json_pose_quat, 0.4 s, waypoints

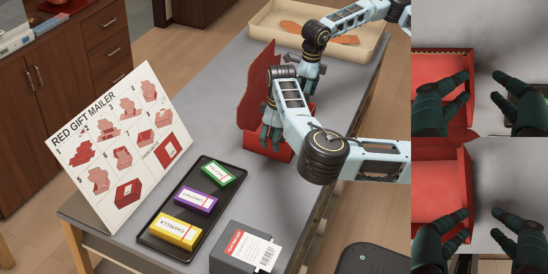R 478 -136 928, 2 2 -100, -1 -100 -2, 32, tips 18 -23 130, 19 26 131, -19 25 131, -19 -24 131. L 480 136 927, 0 -2 -100, 1 100 -2, 33, tips 19 27 131, 19 -23 130, -19 -23 130, -19 26 131. Base. Camera 186 1087 1764, 37 -67 -64, -88 -47 -1
{"right": {"position": [0.478, -0.136, 0.928], "rotation": [0.012, -1.000, 0.006, -0.010], "gripper": 0.032, "thumb": [0.018, -0.023, 0.130], "index": [0.019, 0.026, 0.131], "middle": [-0.019, 0.025, 0.131], "ring": [-0.019, -0.024, 0.131]}, "left": {"position": [0.480, 0.136, 0.927], "rotation": [0.002, 0.004, 1.000, -0.011], "gripper": 0.033, "thumb": [0.019, 0.027, 0.131], "index": [0.019, -0.023, 0.130], "middle": [-0.019, -0.023, 0.130], "ring": [-0.019, 0.026, 0.131]}, "base": [0.000, 0.000, 0.000]}

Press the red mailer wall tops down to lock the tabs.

{"right": {"position": [0.484, -0.167, 0.978], "rotation": [0.133, -0.981, 0.138, 0.028], "gripper": 0.046, "thumb": [0.018, -0.032, 0.132], "index": [0.019, 0.029, 0.131], "middle": [-0.019, 0.029, 0.131], "ring": [-0.019, -0.030, 0.132]}, "left": {"position": [0.497, 0.190, 0.947], "rotation": [0.013, 0.214, 0.977, 0.002], "gripper": 0.073, "thumb": [0.019, 0.042, 0.131], "index": [0.019, -0.045, 0.131], "middle": [-0.019, -0.045, 0.131], "ring": [-0.019, 0.042, 0.131]}, "base": [0.001, 0.001, 0.000]}
